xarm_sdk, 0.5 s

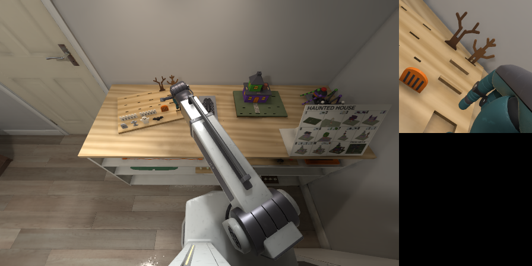R 664 303 128, 1 0 -100, 97 24 1, 13, tips 21 23 122, 21 73 123, 5 29 74, -8 26 70, -17 29 63. Base. Head 0 57. Camera 24 172 799, 54 0 -84, 0 -100 0
arm.set_servo_cartesian([663.9, 303.2, 128.1, 179.5, 0.2, 103.6])
arm.set_gripper_position(122)
arm.move_thumb(20.9, 22.8, 122.1)
arm.move_index(20.7, 73.5, 123.1)
arm.move_middle(5.5, 28.8, 73.6)
arm.move_ring(-8.1, 26.1, 70.2)
arm.move_little(-17.5, 28.8, 63.1)
base.move(0.0, 0.0, 0.0)
head.move(0.0, 57.3)

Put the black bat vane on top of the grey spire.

arm.set_servo_cartesian([627.0, 417.8, 94.9, 180.1, 0.0, 106.9])
arm.set_gripper_position(120)
arm.move_thumb(20.8, 22.7, 122.1)
arm.move_index(21.1, 74.0, 123.1)
arm.move_ring(-8.4, 25.6, 68.5)
arm.move_little(-16.7, 29.5, 64.4)
base.move(0.0, 0.1, 0.0)
